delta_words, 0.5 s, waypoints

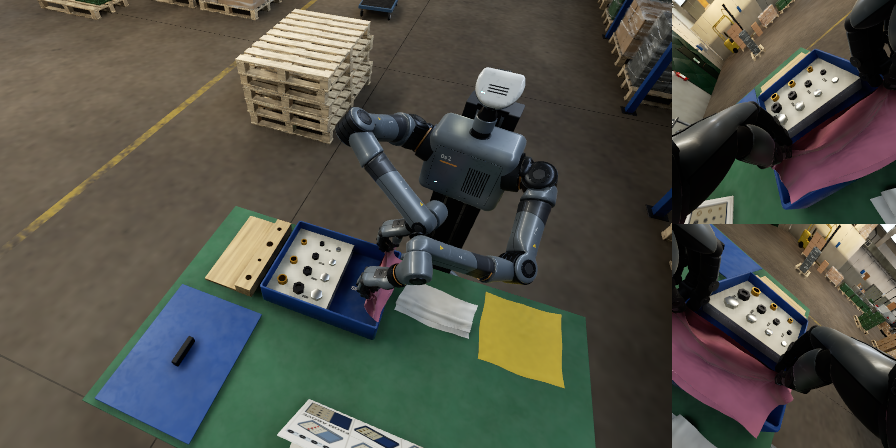R 202 971 736, -1 100 0, -94 -1 35, 0, tips 17 43 124, 25 58 124, 6 53 126, -13 49 121. L 143 971 577, 0 100 0, 93 0 -36, 0, tips 17 -47 123, 25 -61 124, 6 -61 124, -13 -57 121. Base. Camera 1985, 2 76 65, 100 -3 0

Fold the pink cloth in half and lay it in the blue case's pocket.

R left 3 down 4 away 1 ccw 1 open 1t501511496i499496499m500494497r500500500 L left 3 down 4 away 2 tipaway 0t501493497i500503499m500503499r500499500 B500500500
